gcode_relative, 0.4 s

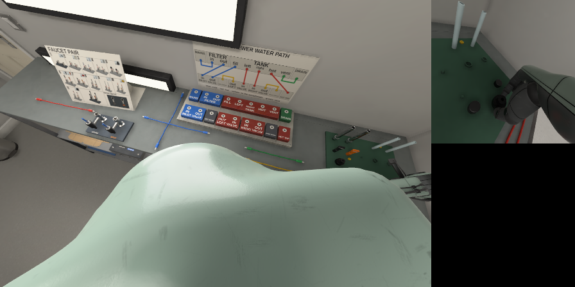R -98 -795 937, 0 0 -100, -30 -95 0, 17, tips 20 30 149, 20 80 150, 8 53 77, -13 50 69. Base. Camera 85 -21 1641, 38 -14 -91, -34 -94 0

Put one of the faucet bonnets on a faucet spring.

G91 G1 X43.3 Y32.7 Z18.1 A-1.3 B-0.1 C3.9 S1.9
M100 (thumb) 0.6 3.4 -1.0
M100 (index) 1.0 -5.5 -1.9
M100 (ring) 0.0 1.6 -0.9
